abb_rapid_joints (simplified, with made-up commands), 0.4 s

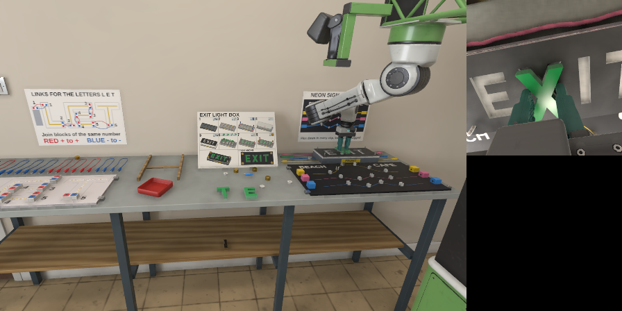R joints -31 61 85 81 -61 -90 -49, 823 -134 73, 0 0 -100, 0 -100 0, 31. Torso joints 549. Base. Camera -458 647 537, 93 -11 -36, -11 -99 2
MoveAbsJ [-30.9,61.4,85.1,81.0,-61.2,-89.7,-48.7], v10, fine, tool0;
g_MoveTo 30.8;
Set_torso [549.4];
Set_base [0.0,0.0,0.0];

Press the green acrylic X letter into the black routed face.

MoveAbsJ [-30.7,60.2,85.6,79.4,-60.1,-88.4,-47.8], v40, fine, tool0;
g_MoveTo 0.0;
